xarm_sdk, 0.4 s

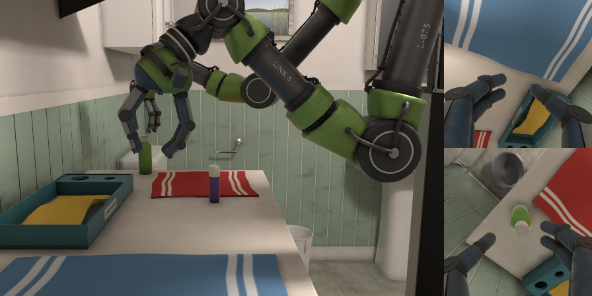R 678 -437 155, 0 0 -100, -77 64 0, 61, tips 0 -40 146, 12 39 147, -12 39 146. L 530 247 208, 17 0 -99, 92 35 16, 33, tips 0 26 146, 12 -24 147, -12 -24 147. Base. Camera 416 910 318, 1 -99 -17, -100 -1 0
right.set_servo_cartesian([677.7, -437.4, 154.8, 179.9, 0.1, -129.6])
right.set_gripper_position(414)
right.move_thumb(0.0, -39.8, 145.6)
right.move_index(11.5, 38.7, 146.5)
right.move_middle(-11.5, 38.6, 146.5)
left.set_servo_cartesian([530.0, 246.9, 207.8, 170.8, 3.5, 110.3])
left.set_gripper_position(222)
left.move_thumb(0.0, 25.8, 145.5)
left.move_index(11.5, -24.3, 146.8)
left.move_middle(-11.5, -24.4, 146.6)
base.move(0.0, 0.0, 0.0)

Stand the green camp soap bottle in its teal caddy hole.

right.set_servo_cartesian([676.3, -432.5, 93.9, 180.0, 0.1, -129.6])
right.set_gripper_position(317)
right.move_thumb(0.0, -27.2, 143.1)
right.move_index(11.5, 28.5, 145.6)
right.move_middle(-11.5, 28.4, 145.5)
left.set_servo_cartesian([530.0, 247.0, 207.8, 170.8, 3.5, 110.3])
left.move_index(11.5, -24.4, 146.7)
base.move(-0.1, -0.2, 0.0)
